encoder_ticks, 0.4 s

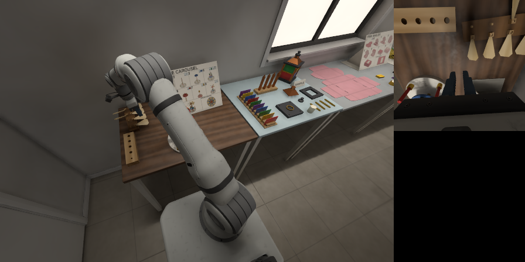R joints -22 45 75 -10 63 112, 666 207 155, 1 -16 -99, 100 8 0, 15. Torso joints 522. Base. Camera -5 123 728, 59 -22 -78, -36 -93 0
1799,2562,2900,1937,2764,3324,15,522,0,0,2048

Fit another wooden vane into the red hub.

1741,2746,2688,1823,2853,3405,15,522,0,0,2048
